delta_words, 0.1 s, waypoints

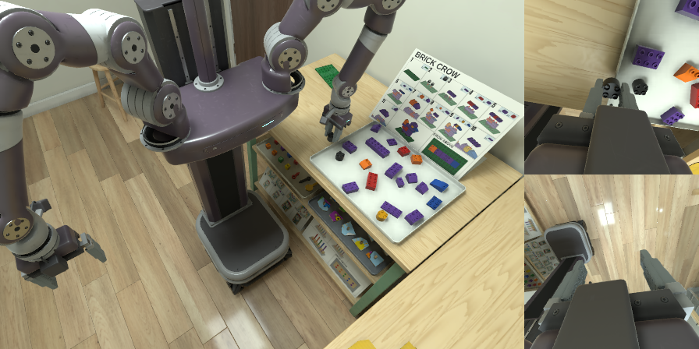R -418 630 220, 0 100 0, -83 0 -55, 94. L 251 800 781, 0 100 -1, 60 -1 -80, 30. Base. Camera 866, -1 80 60, 100 2 0

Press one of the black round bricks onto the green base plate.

R right 0 tipaway 0 L right 5 up 2 away 32 tipaway 1 ccw 6 close 30 B500500500
